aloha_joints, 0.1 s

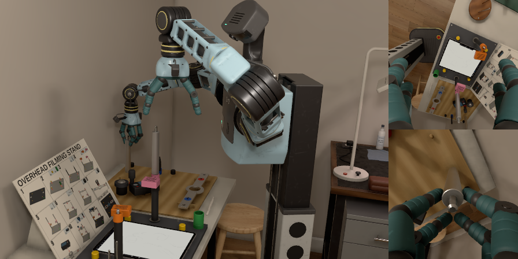R joints 96 80 -115 72 -83 71 -138, 426 -581 149, 1 0 -100, 61 -79 0, 20, tips 18 -18 131, 19 18 131, -19 9 128, -19 -9 128. L joints 153 60 -107 115 -45 111 59, 312 234 513, 0 0 -100, 100 0 0, 112, tips 19 66 131, 19 -66 131, -19 -66 131, -19 66 131. Torso joints 739. Base. Camera 400 1413 820, -12 -95 -29, -99 11 4
[2.672, 1.056, -1.871, 2.012, -0.787, 1.939, 1.026, 1.00, 0.019, 0.066, 0.131, 0.019, -0.066, 0.131, -0.019, -0.066, 0.131, -0.019, 0.066, 0.131, 1.671, 1.400, -2.013, 1.250, -1.440, 1.244, -2.408, 0.18, 0.018, -0.018, 0.131, 0.019, 0.018, 0.131, -0.019, 0.009, 0.128, -0.019, -0.009, 0.128, 0.739, 0.000, 0.000, 0.000]

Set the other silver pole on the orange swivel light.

[2.673, 1.058, -1.871, 2.013, -0.787, 1.940, 1.026, 1.00, 0.019, 0.066, 0.131, 0.019, -0.066, 0.131, -0.019, -0.066, 0.131, -0.019, 0.066, 0.131, 1.719, 1.428, -1.983, 1.292, -1.474, 1.314, -2.385, 0.03, 0.018, 0.012, 0.115, 0.019, -0.025, 0.102, -0.019, -0.023, 0.104, -0.019, 0.023, 0.104, 0.739, 0.000, 0.000, 0.000]
